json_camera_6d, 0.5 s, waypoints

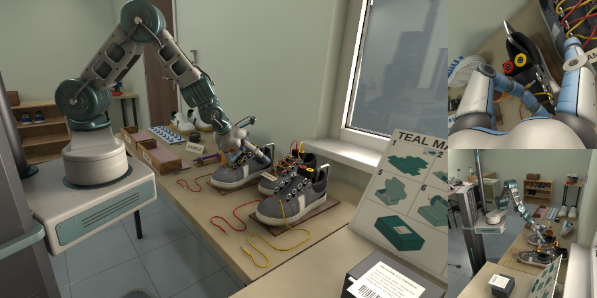R 69 17 957, 43 53 73, -48 82 -31, 0, tips 0 -8 127, 105 0 152, 0 8 127, -106 0 151. Base. Camera 456, 0 -94 -35
{"arm": {"position": [0.069, 0.017, 0.957], "rotation": [0.764, 0.219, -0.606, -0.482, 0.819, -0.311], "gripper": 0.000, "thumb": [0.000, -0.008, 0.127], "index": [0.105, 0.000, 0.152], "middle": [0.000, 0.008, 0.127], "ring": [-0.106, 0.000, 0.151]}, "base": [0.000, 0.000, 0.000]}

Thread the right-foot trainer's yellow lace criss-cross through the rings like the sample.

{"arm": {"position": [0.070, 0.019, 0.958], "rotation": [0.767, 0.212, -0.606, -0.474, 0.823, -0.312], "gripper": 0.000, "thumb": [0.000, -0.002, 0.122], "index": [0.099, 0.000, 0.155], "middle": [0.000, -0.001, 0.119], "ring": [-0.098, 0.000, 0.155]}, "base": [0.000, 0.000, 0.000]}
